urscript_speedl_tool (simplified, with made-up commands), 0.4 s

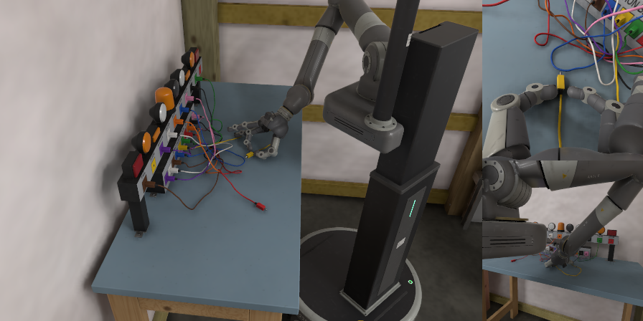R 39 917 1281, -65 64 -41, -63 -15 76, 16, tips 0 -21 158, 30 124 157, 0 18 160, -30 124 157. Base. Camera 1778, 0 60 80, 100 0 0

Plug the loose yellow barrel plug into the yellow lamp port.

speedl(in_tool([0.000, -0.001, 0.000, 0.00, 0.00, 0.00]), a=5)
rq_move(245)
set_thumb([0.000, 0.013, 0.001])
set_index([0.000, 0.000, 0.000])
set_middle([0.000, -0.012, -0.001])
set_ring([0.000, 0.000, 0.000])
set_base([0.000, 0.000, 0.000])
